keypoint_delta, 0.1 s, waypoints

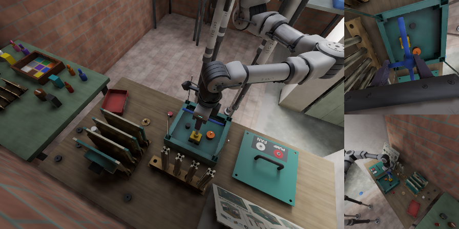R 125 539 325, 0 100 0, 44 0 90, 54. Base. Camera 748, 3 84 54, 100 -3 0

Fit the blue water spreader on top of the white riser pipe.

R499507500506500508496500490 B500499500
